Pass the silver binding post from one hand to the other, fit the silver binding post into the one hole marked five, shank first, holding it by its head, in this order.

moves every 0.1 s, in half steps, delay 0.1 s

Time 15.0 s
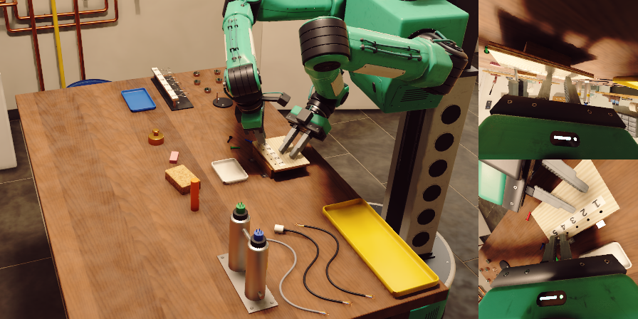C532 R525710613527592528494531405009e509644690 L540713601443557441572500431026e552622566

R500500500490500500500
R502500502484500501500
R501500504481502502500
R501500506481502502500
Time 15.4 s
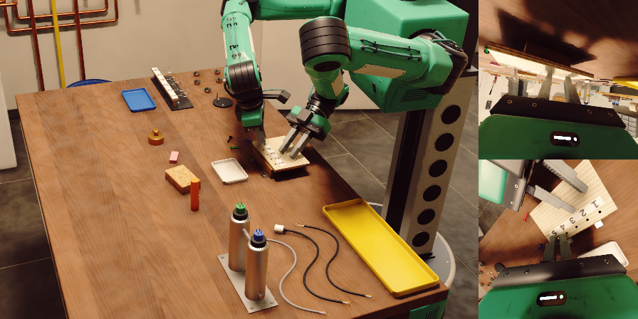C532 R525710613527594521494523403009e508644693 L540713601443557441572500431026e552622566

R501500506482500500500e485496540
R501500506482500500500
R501500506482500500500
R501500506484500501500
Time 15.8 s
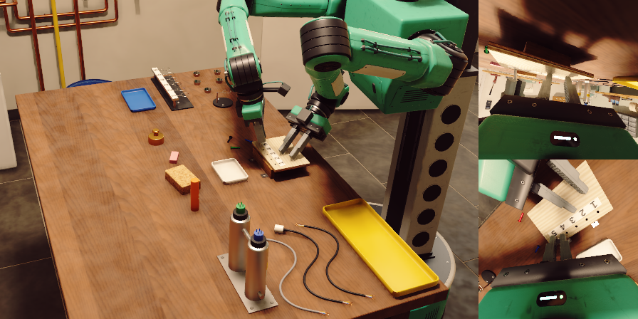C532 R525710614526596507493509401009e505643701 L540713601443557441572500431026e552622566

R501500506484500501500
R501500506485500501500
R501500504489500502500
hold
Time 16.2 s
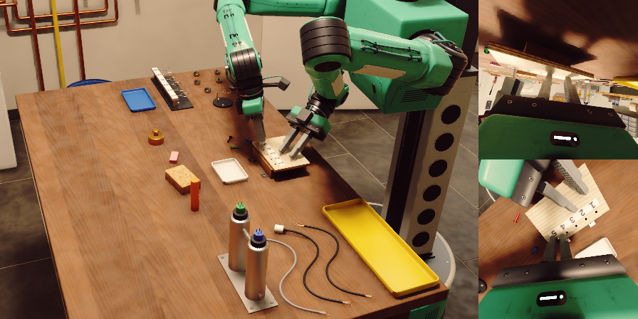C532 R525710615525597495493497400009e502645709 L540713601443557441572500431026e553622566

hold
R502502502
R502506502
R502506502
